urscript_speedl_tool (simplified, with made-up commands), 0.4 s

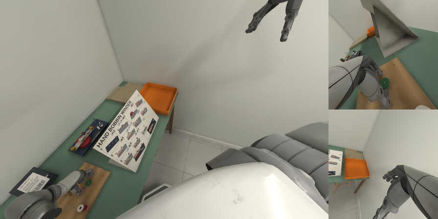R 373 120 478, 0 100 0, -45 0 90, 104, tips 9 -10 133, 25 112 135, 7 113 135, -11 113 131. L -416 715 89, 11 99 -2, -24 0 -97, 26, tips 15 -22 123, 17 -80 123, 7 -47 80, -10 -43 71. Base. Camera 735, 0 76 66, 100 0 0

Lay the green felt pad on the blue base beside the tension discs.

right: speedl(in_tool([0.000, 0.000, 0.000, 0.00, 0.00, 0.00]), a=5)
right: rq_move(0)
right: set_thumb([0.000, 0.000, 0.000])
right: set_index([0.000, 0.000, 0.000])
right: set_middle([0.000, 0.000, 0.000])
right: set_ring([0.000, 0.000, 0.000])
left: speedl(in_tool([-0.001, 0.000, 0.006, 0.00, 0.00, 0.00]), a=5)
left: rq_move(201)
left: set_thumb([0.003, -0.010, 0.000])
left: set_index([0.000, 0.008, 0.003])
left: set_middle([0.000, 0.000, 0.000])
left: set_ring([0.000, 0.000, 0.000])
set_base([0.000, 0.000, 0.000])
